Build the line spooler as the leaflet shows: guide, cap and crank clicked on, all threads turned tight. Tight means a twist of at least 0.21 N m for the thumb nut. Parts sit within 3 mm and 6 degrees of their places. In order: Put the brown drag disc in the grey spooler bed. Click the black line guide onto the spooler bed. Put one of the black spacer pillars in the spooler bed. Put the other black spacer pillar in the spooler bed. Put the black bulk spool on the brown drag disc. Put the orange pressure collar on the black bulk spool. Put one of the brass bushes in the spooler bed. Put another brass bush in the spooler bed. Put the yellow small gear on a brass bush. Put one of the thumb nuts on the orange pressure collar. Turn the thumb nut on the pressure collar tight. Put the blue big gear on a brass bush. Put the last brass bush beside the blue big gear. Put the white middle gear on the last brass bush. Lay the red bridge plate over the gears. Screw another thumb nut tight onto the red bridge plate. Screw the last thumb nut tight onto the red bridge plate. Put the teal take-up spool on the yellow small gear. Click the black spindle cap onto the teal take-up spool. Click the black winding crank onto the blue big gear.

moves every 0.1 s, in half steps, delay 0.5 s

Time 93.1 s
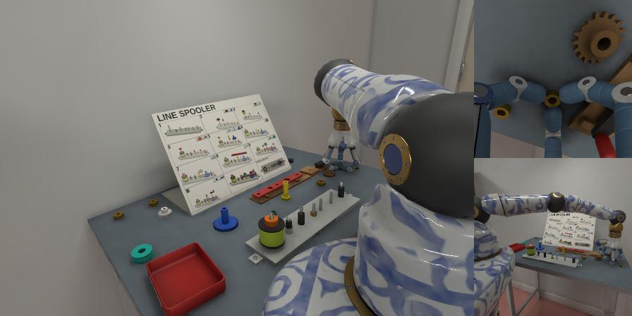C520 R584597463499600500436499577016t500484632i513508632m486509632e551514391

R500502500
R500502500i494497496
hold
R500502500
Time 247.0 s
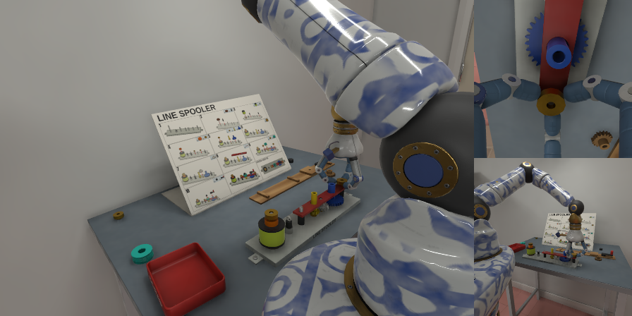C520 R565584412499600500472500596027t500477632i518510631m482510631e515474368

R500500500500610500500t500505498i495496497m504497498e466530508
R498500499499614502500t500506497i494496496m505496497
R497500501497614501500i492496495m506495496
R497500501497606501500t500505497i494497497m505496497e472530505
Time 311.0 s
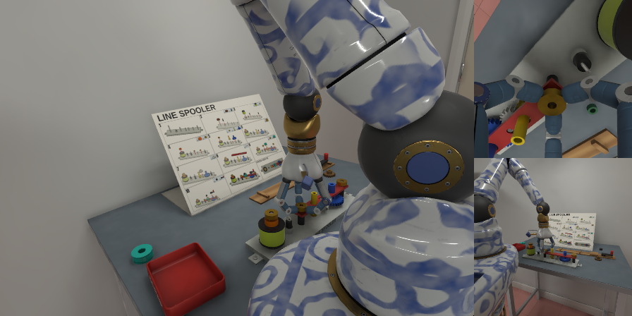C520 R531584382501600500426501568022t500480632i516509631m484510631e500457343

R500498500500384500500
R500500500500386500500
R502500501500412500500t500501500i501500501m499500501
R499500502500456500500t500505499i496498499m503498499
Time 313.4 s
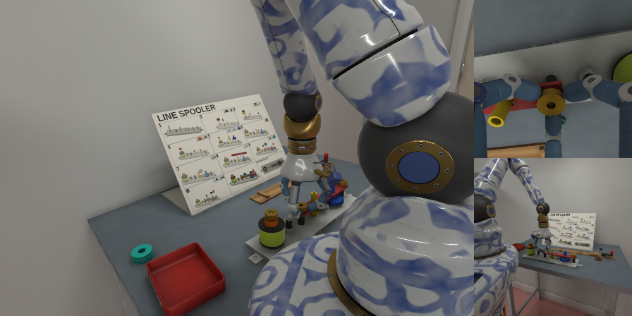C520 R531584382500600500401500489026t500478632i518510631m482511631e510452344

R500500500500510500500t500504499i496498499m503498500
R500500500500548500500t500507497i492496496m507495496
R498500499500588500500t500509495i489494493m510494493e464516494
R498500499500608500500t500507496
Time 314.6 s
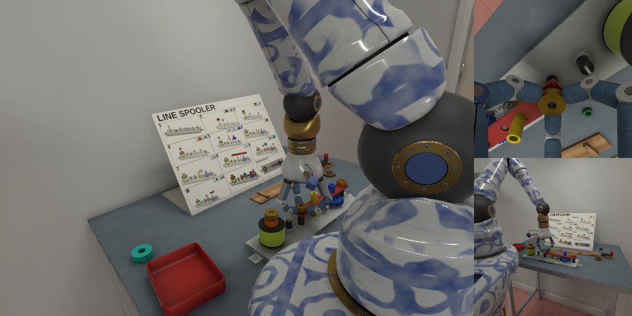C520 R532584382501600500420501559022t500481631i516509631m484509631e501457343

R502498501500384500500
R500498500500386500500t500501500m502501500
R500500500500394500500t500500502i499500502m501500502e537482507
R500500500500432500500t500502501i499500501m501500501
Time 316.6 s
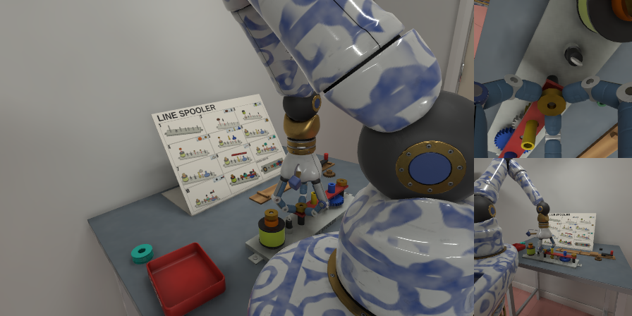C520 R531584383501600500431501572025t500478632i517510631m482510631e499458343

R499500502500482500500t500507497i493497497m506496497e500500500
R497500501500542500500t500509495i490494493m511494494
R500500500500588500500t500508495m509495494
R500500500500610500500t500509495m508495495e457520492
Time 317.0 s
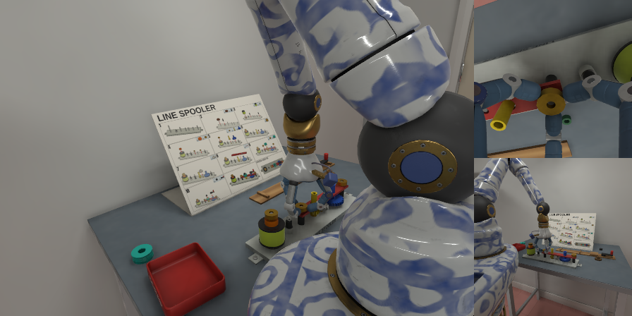C520 R531584382501600499400501500026t500477633i517510631m482511631e508453344

R498500499500614500500t500508496i491496495m507495496
R498500499500616500500t500507497i492496496m506495497
R498500499500606500500t500505497i494497497m505496497e456524493
R498498499500568500500t500502499i498499499m502499499
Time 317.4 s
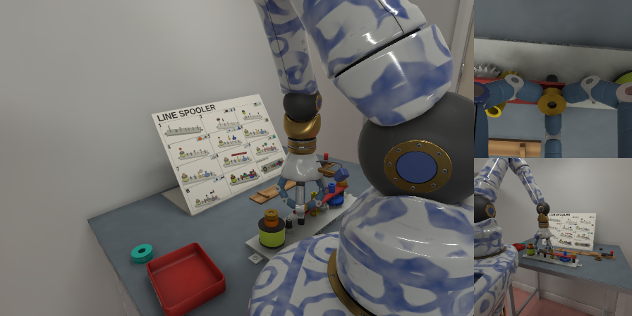C520 R531584382500600500402500482022t500480632i516509631m484510631e509453344

R498500499500518500500t500499500i501500500m500500499
R500500500500458500500t500499500i502500500
R500500500500412500500t500499499m500501499e534480505
R500500500500390500500i501500500
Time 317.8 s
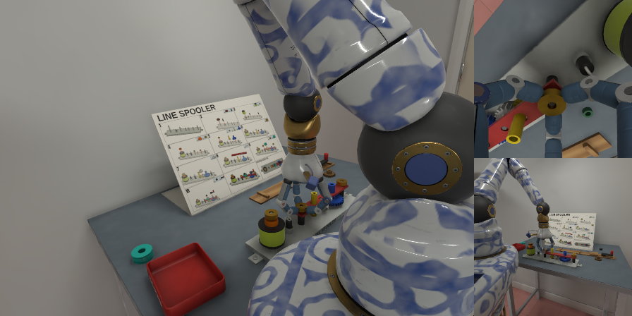C520 R531584382501600500420501560022t500481632i516509631m484510631e501457343

R500498500500384500500e543478506
R500498500500386500500
R500498500500394500500
R499500502500432500500
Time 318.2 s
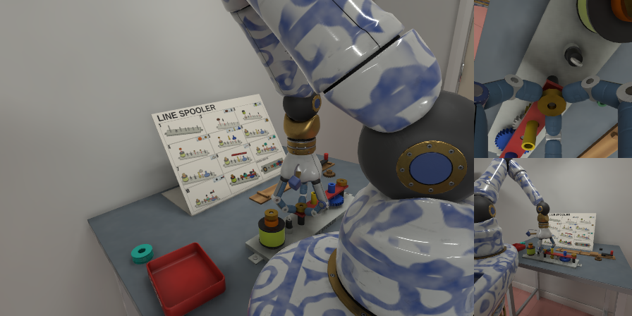C520 R531584382501600500431501573025t500479633i517510631m482511631e498458343

R499500502m501499500
hold
Ri500500499
R500500500500500500500t500500501i501501501m499499502
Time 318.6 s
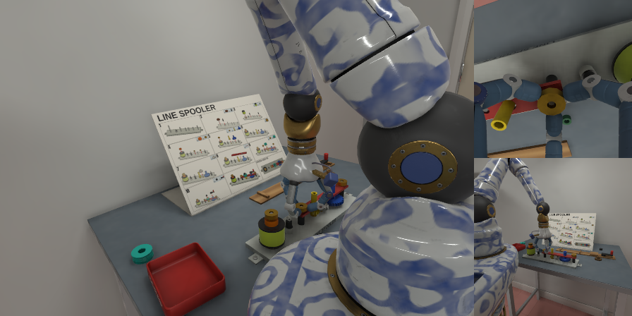C520 R531584382501600500400501499026t500478632i518510631m482512631e507453344

Rt500502500i498500500m500499501
R500500500500508500500t500505498i494497498m504497498
R501500498500548500500i494497497m505497497e477508496
R500500500500588500500i495497498
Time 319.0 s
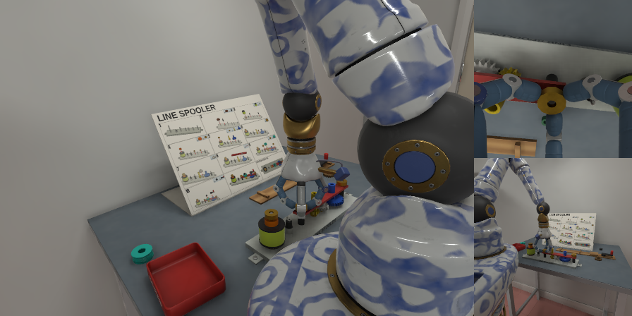C520 R531584382500600499405500470026t500478632i518510632m483511631e511452345

R498500499500610500500t500504498i495497497
R500500500500612500500t500505498i494497497m505496497e455522491
R498500499500612500500t500506497i493496496m506496496
R498500499500606500500t500505498i495497497m505497497e457526492
R501500498500568500500t500501499i499499499m502499499
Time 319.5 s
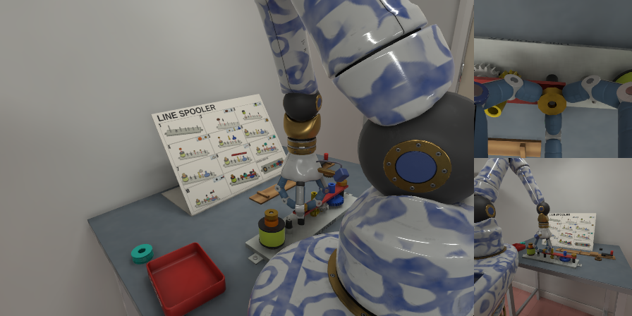C520 R531584382500600500401500483023t500480632i517510631m484510631e509453344

R499498497500520500500t500499500i501500500m500501500
R499498497500460500500t500498500i502501500m499501500
R500500500500412500500e533480507
R500500500500388500500
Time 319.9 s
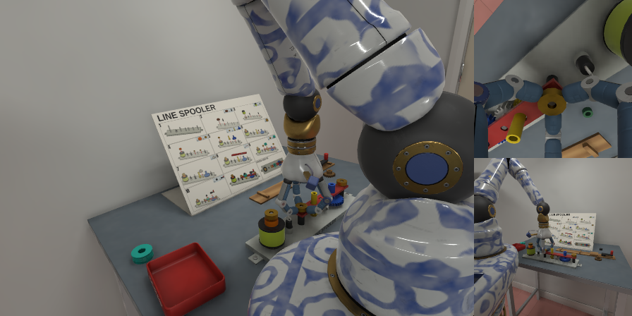C520 R531584382501600500419501559022t500480632i516509631m483510631e500457343

R500500500500384500500
R500498500500384500500e543480506
R501498503500394500500t500503500i499499501m499500501
R499500502500432500500i498499500m501499500
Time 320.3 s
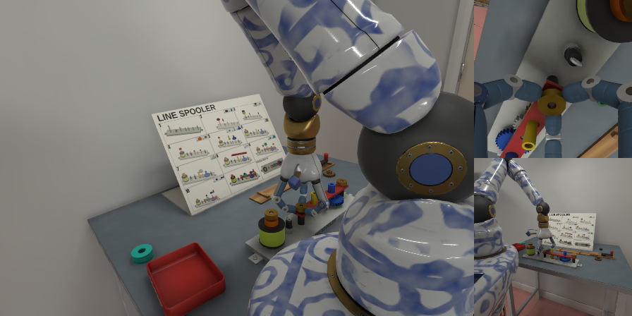C520 R531584382501600500432501573025t500479632i517510632m481511632e498458342

R500500500500484500500t500506498i494496497m506496497
R498500499500542500500t500508495i490494493m510494493
R498500499500588500500t500508495m510494494e463516493
R500500500500608500500t500509495i490495494
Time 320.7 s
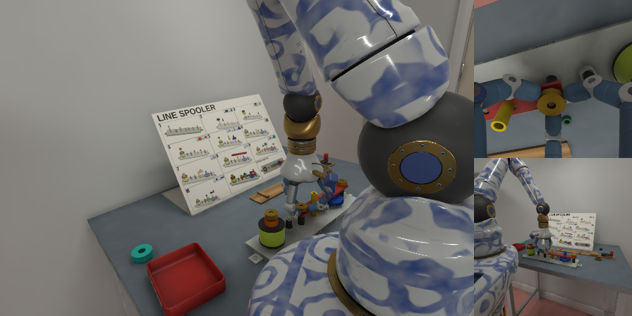C520 R531584382500600500400500500027t500478632i518511631m482511632e507453344

R498498499500612500500t500508496i491495495m508495496
R498498499500614500500e454524492
R498500499500606500500t500506497i494496497m506496497
R498500499500568500500t500502499i498499499m502498499
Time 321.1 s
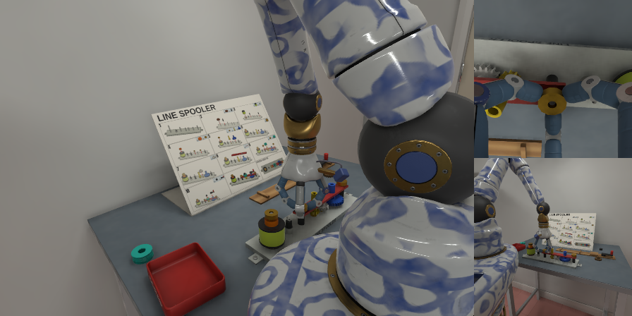C520 R531584382500600500401500483022t500480632i516509631m484510631e510453344

R499498497500520500500t500499500i501500500m500500499
R500498500500458500500i501501499m500500499e513492501
R500500500500410500500t500499499i501500499m500500499
R500500500500388500500
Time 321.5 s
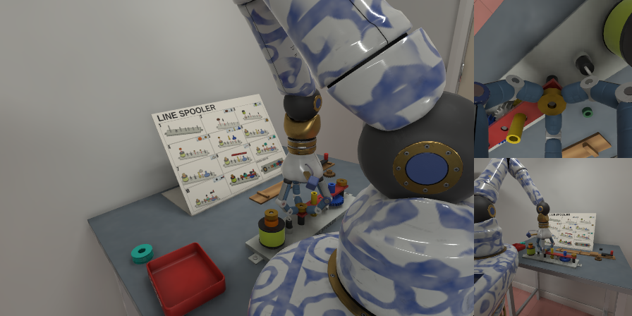C520 R531584382500600500414501551022t500480632i516509631m484510631e500457343

R500498500500386500500i501500500e543478506
R500498500500386500500m501501499
R500500500500394500500t500500501i499500502m499501502
R500500500500432500500t500503499i497499499m502498499
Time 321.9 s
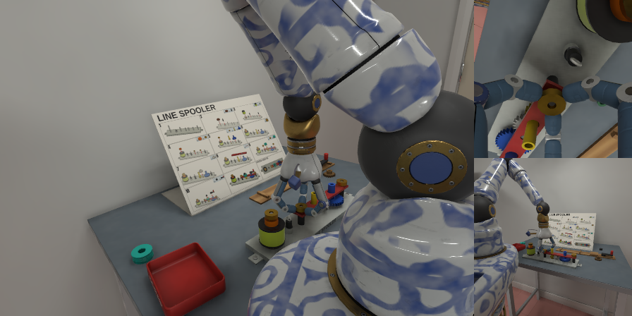C520 R531584382501600500432501573025t500479632i517510632m482510632e498458342

R500500500500482500500t500507497i493496496m507495497
R500500500500542500500t500509495i490493493m511493493e478508494
R500500500500588500500t500506497i494496496m506497497
R498498499500610500500m505496497
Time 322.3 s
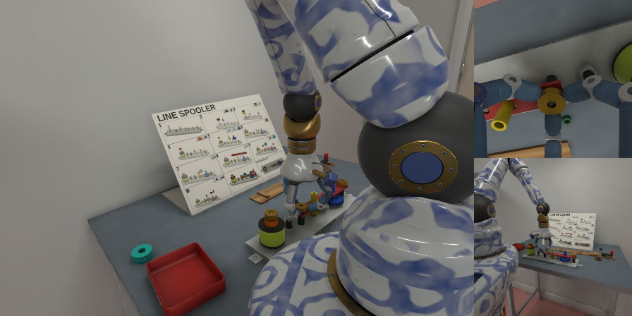C520 R531584382501600499400501500026t500478632i518510631m482511631e507453344

R498498499500614500500t500506497i493496496m506496496e454522492
R500500500500614500500m507495496
R500500500500606500500t500505498i494497497m506496497
R500500500500566500500t500502499i498499499m502499499e472518493
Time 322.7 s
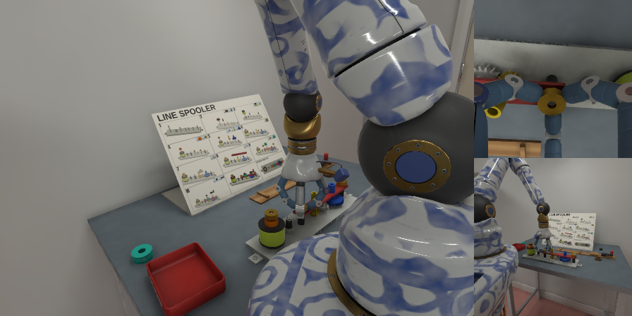C520 R531584382500600499402500483022t500480632i516509631m484510631e509453344

R498498499500518500500t500499500i501500500m499500500
R498498499500460500500t500498500i501500500m499501500
R501500498500412500500i501500500
R502500501500390500500e542476507
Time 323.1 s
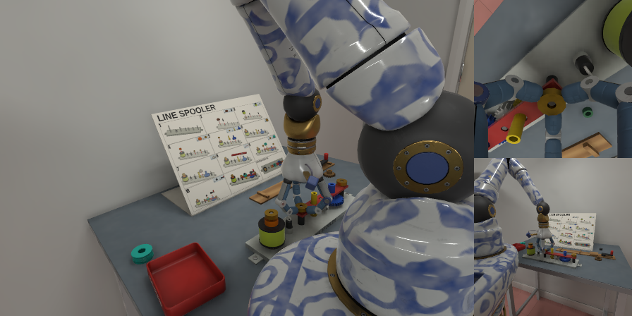C520 R531584382501600500420501560022t500480632i516509631m484510631e500457343

R500498500500384500500
R500498500500384500500i501500499
R500500500500394500500e537482507
R499500502500434500500
